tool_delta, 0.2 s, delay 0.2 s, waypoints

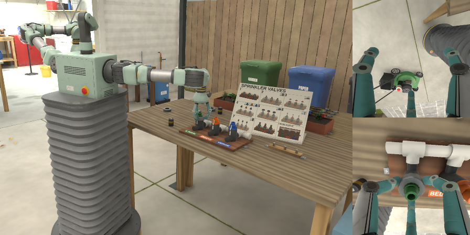R 148 550 1635, 0 100 0, 34 1 -94, 51, tips 0 -33 146, 30 17 146, -28 17 146. L -657 331 2013, 0 100 0, 88 0 -47, 142, tips 0 82 147, 71 -41 147, -71 -41 147. Base. Camera 644, 1 32 95, 100 -2 0

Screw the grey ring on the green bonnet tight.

R500500499499500618485t500524490i470482485m529483485 L500500500500500500500 B500500500
